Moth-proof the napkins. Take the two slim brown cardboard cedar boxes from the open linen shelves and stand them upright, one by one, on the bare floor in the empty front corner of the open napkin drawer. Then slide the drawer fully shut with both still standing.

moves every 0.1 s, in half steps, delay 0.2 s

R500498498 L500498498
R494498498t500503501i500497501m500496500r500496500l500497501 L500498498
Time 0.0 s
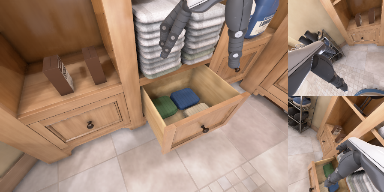C549 R536546324501600500407501536136t521485675i530648677m506649678r482650673l460647646e671466298 L494532212500600499593500464136t521515675i530352677m506351678r482350673l460353646e565534120

R482498497502504500500t500504501i500495501m500495500r500495500l500497502
R460502495504508500500t500505501m500495500r500495500
R436504492504512500500t500504501i500495500m500495500r500495500e446542526
R424504491506514500500t500505501i500498500m500499500l500498501e433540535
R425502489506514500500t500518503i500492502m500496500l500497502e432548527
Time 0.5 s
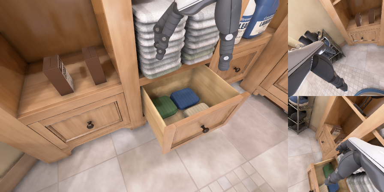C549 R528548323501600501409500541131t521490677i530642678m506643678r482643673l460644648e664472301 L494532212500600499593500464136t521515675i530352677m506351678r482350673l460353646e565534120

R429502487506512502500t500501500i500499500m500499500l501500500e431558513
R429504485506512502500t500508501i500494500m500496500l501498501e429564505
R427504485506512502500t500492498i500504499m500499500e426566499
R427504487506512502500i500504499m500501500e422568493
R423504489508514503500m500501500e417572486
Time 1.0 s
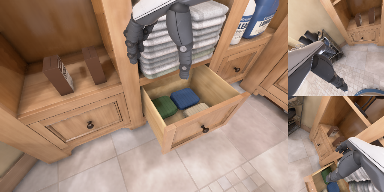C549 R507550320502600506415498553117t521500678i530636679m506639678r482641673l461641649e644487306 L494532212500600499593500464136t521515675i530352677m506351678r482350673l460353646e565534120

R416506492508516503500m500501500
R410506498508518503500
R403508507508522503500
R398510519510526503500
R399510537512528503500
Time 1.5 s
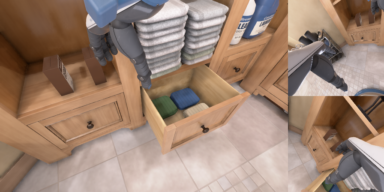C549 R484552320503599512425494566126t521493677i530640678m506640678r482641673l461641649e616507300 L494532212500600499593500464136t521515675i530352677m506351678r482350673l460353646e565535120

R408510554514528503500
R421510571514530503500e391516482
R432510579514530503500
R449510575514526503500
R464508562512520503500
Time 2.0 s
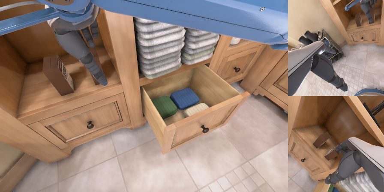C549 R460556336507598520446487583126t521493677i530640678m506640678r482641673l461641649e584515293 L494532212500600499593500464136t521515675i530352677m506351678r482350673l460353646e565534120

R477504546510514503500
R486502531506510502500
R497502516
R501500508
hold
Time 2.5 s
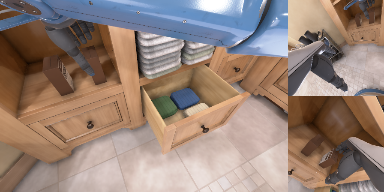C549 R453558348509597524457482589126t521493677i530640678m506640678r482641673l461641649e572514292 L494532212500600499593500464136t521515675i530352677m506351678r482350673l460353646e565534120

R502498500502500500500
hold
hold
hold
hold
R502494496
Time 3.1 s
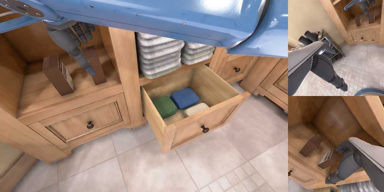C549 R453558348509596525457481588126t521493677i530640678m506640678r482641673l461641649e572514292 L494532212500600499593500464136t521515675i530352677m506351678r482350673l460353646e565534120

hold
R502494498
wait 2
R500498500
R495500508
R491502519
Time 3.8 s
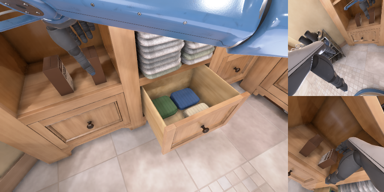C549 R453557348509596525457481588126t521493677i530640678m506640678r482641673l461641649e573514292 L494532212500600499593500464136t521515675i530352677m506351678r482350673l460353646e565534120

R483506541
R480512559500502500500t500501500i500497500m500498500r500498500l500499501
R482522563498502502500t500505500i500494500m500495500r500495500l500496502e469480516
R486530555496502504500i500494500m500495500r500495500l500498501
R497538540492502505500t500504500i500495500m500495500r500495500
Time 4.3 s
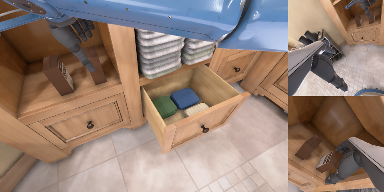C549 R449561358510597524458482589124t521494677i530638678m506639678r482640673l461639650e566511294 L494532212500600499593500464136t521515675i530352677m506351678r482350673l460353646e565534120

R506540523489502507500t500501500i500499500m500499500r500496500l500497501
R511534511491502507500t500507501i500496501m500498500
R510524505494502506500t500501500i500499500l500501500
R504510500498500504500t500501500i500498500m500499500l500500501
Rt500509500i500495500m500497500
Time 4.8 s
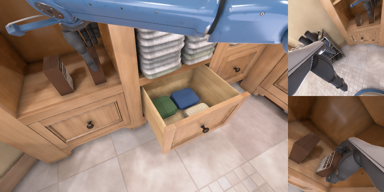C549 R449571366507599515460489591109t521502677i530631678m506634678r482633673l461635652e565510295 L494532212500600499593500464136t521515675i530352677m506351678r482350673l460353646e565534119

Rt500499500i500501500m500499500l500499501
Rt500504500i500497500m500497500r500496500l500497501
R502498500t500498499i500499500m500499500r500499500l500499501
Rt500503499i500495500m500495500r500496500l500496502
Rt500505500i500493500m500493500r500494500l500494502
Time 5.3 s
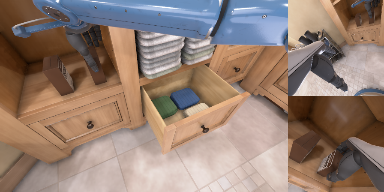C549 R449572366506599514460489591103t521505677i530628678m506631678r482631673l461633653e565510295 L494532212500600499593500464136t521515675i530352677m506351678r482350673l460353646e565534120

Rt500509500i500491500m500490500r500491500l500491502
Rt500505500i500496500m500490500r500490500l500492501
Rt500503500i500501500m500495500r500495500l500494500
Rt500504500i500498500m500500499r500495500l500496500
Rt500514500i500493500m500498500
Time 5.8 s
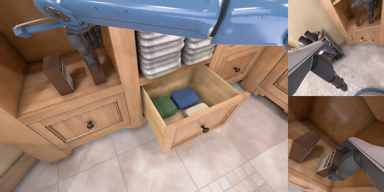C549 R449572366506599514460489591088t522511677i530620678m506620678r482620673l461622655e565510295 L494532212500600499593500464136t521515675i530352677m506351678r482350673l460353646e565534120

Rt501522499i500488500m500495500
Rt501522498i500488499m500494499
R500496498t501523498i500486499m500492499r500499500l500499500
Rm500491499r500498500l500498500
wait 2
R502486496
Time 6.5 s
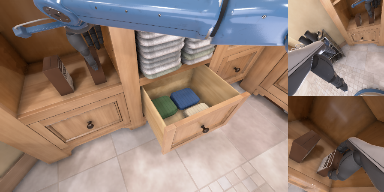C549 R449572366506599514460489591085t521514677i530620678m506621678r483615673l461617655e565510295 L494532212500600499593500464136t521515675i530352677m506351678r482350673l460353646e565534120

R505476488500498500500
R508468468500490500500
R514466447500482500500
R521474429500472500500e565506511
R528484420500466500500e577502513
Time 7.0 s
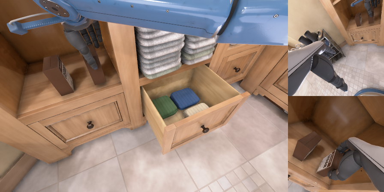C549 R451567360505599515454489588085t522514677i530620678m506621678r483614673l461617655e571511295 L494532212500600499593500464136t521515675i530352677m506351678r482350673l460353646e565534120

R536492418498462498500
R540494421498462498500
R547498427498462500500
R553500436496462500500
R560500446496462500500
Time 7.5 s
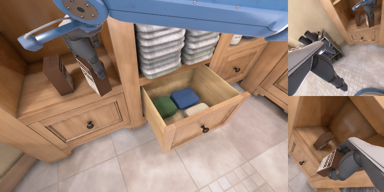C549 R460565339500599517427488567085t522514677i530620678m506621678r483614673l461617655e595511299 L494532212500600499593500464136t521515675i530352677m506351678r482350673l460353646e565534120

R567502455496464500500
R575506463498464500500e595436545
R580508470498462500500e595420551
R588508480496462498500
R593510490496462498500
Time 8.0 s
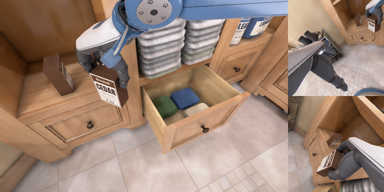C549 R479567328494599516408488538085t522514677i530620678m506621678r482614673l461617655e621497309 L494532212500600499593500464136t521515675i530352677m506351678r482350673l460353646e565535120

R596510503496464500500
R599512511496466500500
R595512521498468500500e534360559
R590510526498468498500e508358559
R572508525498476498500e486374553
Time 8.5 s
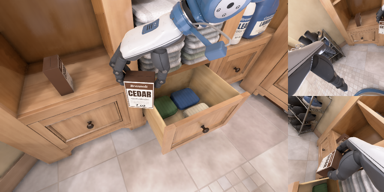C549 R504571329489599513401488505085t522514677i530620678m506620678r482614673l461617655e639465323 L494532212500600499593500464136t521515675i530352677m506351678r482350673l460353646e565534120

R547502519498486498500e475414538
R529500512498492498500
R523498510500494498500
R523498510500492498500
R524500508500492498500
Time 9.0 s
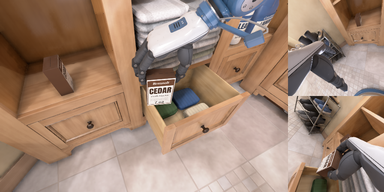C549 R516573333488599510401488490085t522514677i530620678m506620678r482614673l461617655e636444331 L494532212500600499593500464136t521515675i530352677m506351678r482350673l460353646e565535120

R521498510500494498500
R524498506500494498500
R522496506500494500500
R524496508500494500500
R523496510500494500500
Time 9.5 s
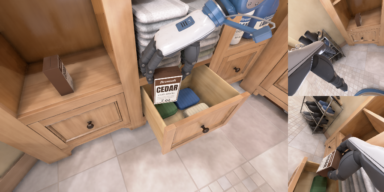C549 R521574336488599509402489484085t522514677i530620678m506620678r482614673l461617655e631435334 L494532212500600499593500464136t521515675i530352677m506351678r482350673l460353646e565535120

R522496508500494498500
R522498506500494498500
R522498508500492498500
R524498506498492498500
R522498506498494500500
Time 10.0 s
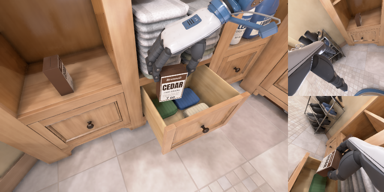C549 R526574340487599509403490478085t522514677i530620678m506620678r482614673l461617655e629430336 L494532212500600499593500464136t521515675i530352677m506351678r482350673l460353646e565535120

R522498508500494500500
R521498510500494500500
R519498509500494500500
R520498507500494500500
R527500514502492500500
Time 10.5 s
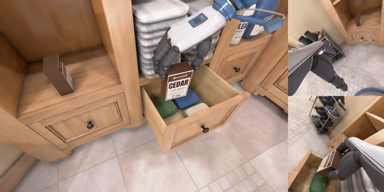C549 R531575342487599507405489472085t522514677i530620678m506620678r482614673l461617655e629428336 L494532212500600499593500464136t521515675i530352677m506351678r482350673l460353646e565535120

R540502527502484500500
R546504533500482498500
R538502529498486498500t502522498i499486499
R525500516500490500500
R512498507
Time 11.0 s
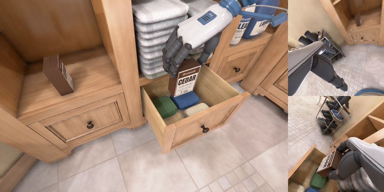C549 R540577349486599506409489460085t522514677i530620678m506620678r482614673l461617655e629427336 L494532212500600499593500464136t521515675i530352677m506351678r482350673l460353646e565535120

hold
R500494498500500498500
hold
hold
hold
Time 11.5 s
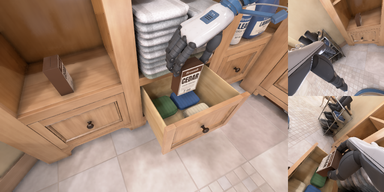C549 R541577350486599506410490458085t523514677i530620678m506620678r482614673l461617655e629428336 L494532212500600499593500464136t521515675i530352677m506351678r482350673l460353646e565535120

R500506498
R500520498
R500542498e496552496
R500562502e488570495
R498582500502498502500t500523498e487590489
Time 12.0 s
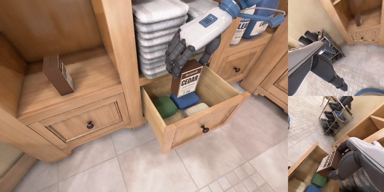C549 R541582350486599505410490458085t523514677i530619678m506620678r482614673l461617655e629433336 L494532212500600499593500464136t521515675i530352677m506351678r482350673l460353646e565534120

R500596500
R502600498
R500596500
R500588500
R500584500
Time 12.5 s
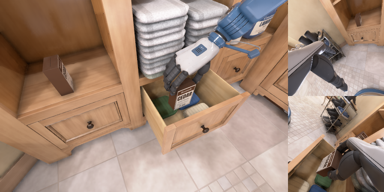C549 R541608351485599505411489457085t522514677i530619678m506620678r482614673l461617655e624459331 L494532212500600499593500464136t521515675i530352677m506351678r482350673l460353646e565535120

R500582500
R502582498
R502578498
R500574500
R500560500
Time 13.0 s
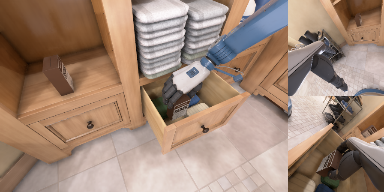C549 R541632351485599505411488457085t522514677i530619678m506620678r482614673l461617655e615482322 L494532212500600499593500464136t521515675i530352677m506351678r482350673l460353646e565535120

R500546498
R502530500t499523498m501492499
R502520500
R500508502
hold
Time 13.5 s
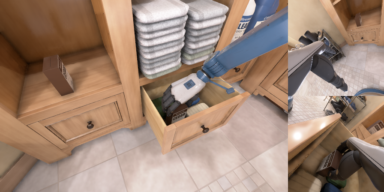C549 R541644351485599505411489457085t521514677i530619678m506620678r482614673l461617655e606495314 L494532212500600499593500464136t521515675i530352677m506351678r482350673l460353646e565535120

hold
hold
hold
R500500498
R500504498
